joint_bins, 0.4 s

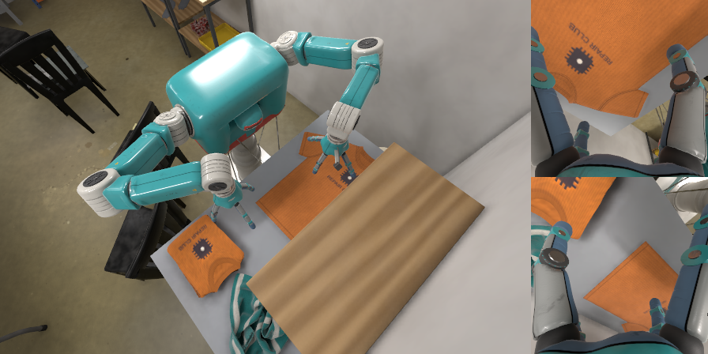R joints 112 80 -78 113 119 -97 -31, 395 -278 230, 0 0 -100, 1 100 0, 126, tips 0 -72 123, 96 0 109, 0 72 123, -96 0 109. L joints 108 38 -73 85 -72 96 -19, 473 68 189, 0 0 -100, 2 -100 0, 126, tips 0 72 123, 95 0 109, 0 -72 123, -95 0 109. Torso joints 323. Base. Camera 680 -334 949, -36 23 -90, 65 75 -7

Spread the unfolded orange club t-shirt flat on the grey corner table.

130 127 125 128 128 130 168 198 128 140 127 128 128 128 128 114 128 128 128 128 124 144 125 145 129 124 167 197 128 116 128 128 128 128 128 142 128 128 128 128 128 128 128 128
